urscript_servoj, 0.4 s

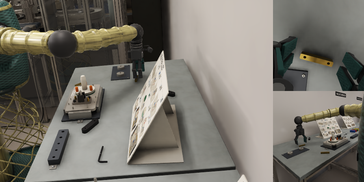R joints 102 64 72 100 -87 -81 65, 739 -441 40, 1 0 -100, -51 -86 0, 87. Torso joints 613. Base. Camera 148 -1936 672, 32 85 -42, 92 -39 -8
servoj([1.7743, 1.1245, 1.2482, 1.7384, -1.5141, -1.4128, 1.1346])
rq_move(56)
set_torso([0.613])
set_base([0.000, 0.000, 0.0000])

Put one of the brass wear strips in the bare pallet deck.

servoj([1.7688, 1.1269, 1.2421, 1.7397, -1.5195, -1.4006, 1.1345])
set_base([0.000, 0.000, -0.0005])
